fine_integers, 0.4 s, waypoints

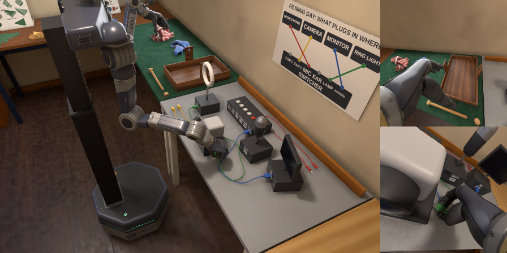R 411 -447 39, 1 9 -100, 96 -28 -1, 14, tips 15 33 124, 23 62 125, 5 62 124, -10 42 56, -22 42 51. L 440 331 361, 24 -34 -91, -82 -57 0, 96, tips 15 12 123, 21 -106 124, 4 -106 125, -13 -107 122, -28 -104 102. Base. Camera -56 -1202 1011, 30 68 -67, 91 -41 -1
41095,-44666,3921,-24564,-18479,-1043,1382,1499,3325,12350,2271,6227,12521,457,6188,12383,-1022,4190,5622,-2179,4198,5091,44047,33051,36093,25597,-13383,5697,9600,1505,1198,12309,2111,-10567,12423,397,-10620,12530,-1254,-10690,12154,-2813,-10437,10222,0,0,0

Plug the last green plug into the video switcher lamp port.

43643,-46792,9507,-26134,-15851,-934,17,1944,6958,10517,2046,4189,11619,493,4412,11499,-1005,4173,5646,-2111,4122,5128,44041,33064,36078,25597,-13380,5691,9600,1501,1195,12310,2112,-10562,12425,396,-10616,12531,-1257,-10691,12153,-2815,-10435,10223,-5,24,2
